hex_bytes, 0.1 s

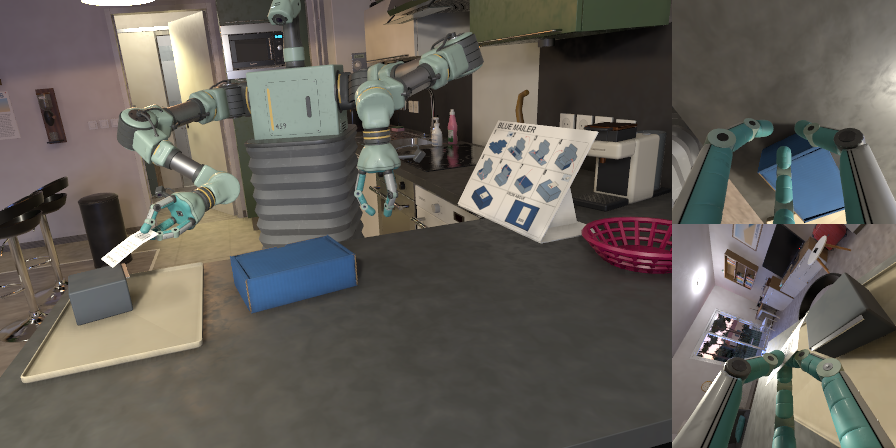R -442 295 991, -54 20 -82, 15 98 13, 0, tips 0 -8 147, 6 4 146, -6 4 146. L 80 300 1042, 1 100 -3, 41 -4 -91, 30, tips 0 23 147, 20 -12 146, -20 -12 147. Base. Camera 451, -3 30 95, 100 9 0

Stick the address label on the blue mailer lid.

6F481A76C7F96AE7BCFFF800800800800800800800800800800800800800800800CA4800800800800800800800800800800800800
